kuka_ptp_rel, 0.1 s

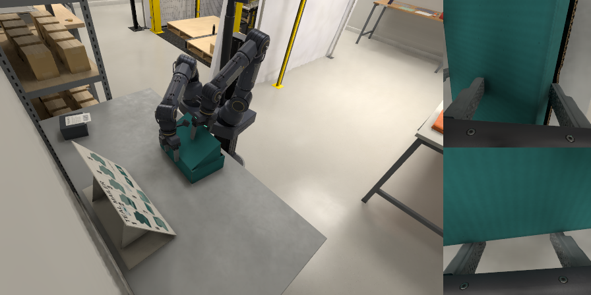R joints -48 71 -32 47 19 73 -139, 547 155 71, 3 10 -99, 22 97 10, 79. L joints 111 -14 112 115 -6 47 -99, 410 208 138, 23 -5 -97, -95 22 -23, 79. Torso joints 426. Base. Camera 1066 757 885, -61 -39 -69, -61 78 10

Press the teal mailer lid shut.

L: PTP_REL {A1 -0.29, A2 0.56, A3 -0.38, A4 1.22, A5 -0.35, A6 -1.84, A7 0.08}
L: GRIP(78.8)
